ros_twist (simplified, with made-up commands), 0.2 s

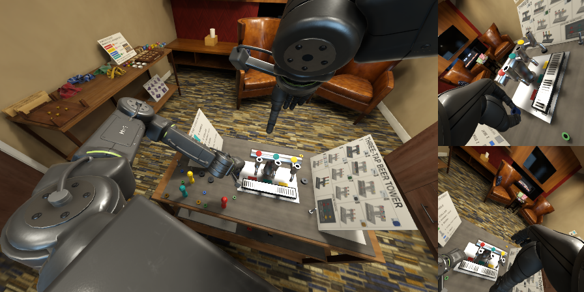R 408 57 569, 0 0 -100, 100 0 0, 81, tips 13 -10 103, 18 89 104, 3 90 105, -11 90 102, -24 88 86. L 445 129 194, 4 -1 -100, -97 24 -4, 4, tips 13 -27 104, 13 -51 105, 5 -37 54, -8 -34 49, -18 -34 44. Base. Camera 121 40 774, 56 32 -77, 49 -87 0

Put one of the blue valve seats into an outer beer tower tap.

right_twist: {linear: {x: 0.000, y: 0.000, z: 0.000}, angular: {x: 0.00, y: 0.00, z: 0.00}}
right_gripper: {position: 0.081}
right_thumb: {thumb_x: 0.000, thumb_y: 0.000, thumb_z: 0.000}
right_index: {index_x: 0.000, index_y: 0.000, index_z: 0.000}
right_middle: {middle_x: 0.000, middle_y: 0.000, middle_z: 0.000}
right_ring: {ring_x: 0.000, ring_y: 0.000, ring_z: 0.000}
right_little: {little_x: 0.000, little_y: 0.000, little_z: 0.000}
left_twist: {linear: {x: 0.207, y: -0.137, z: 0.130}, angular: {x: 0.05, y: 0.07, z: 0.21}}
left_gripper: {position: 0.000}
left_thumb: {thumb_x: 0.000, thumb_y: 0.000, thumb_z: 0.000}
left_index: {index_x: 0.000, index_y: 0.000, index_z: 0.000}
left_middle: {middle_x: 0.000, middle_y: -0.005, middle_z: -0.008}
left_ring: {ring_x: 0.001, ring_y: -0.005, ring_z: -0.005}
left_little: {little_x: -0.001, little_y: -0.005, little_z: -0.004}
cmd_vel: {linear: {x: 0.000, y: 0.000}, angular: {z: 0.00}}
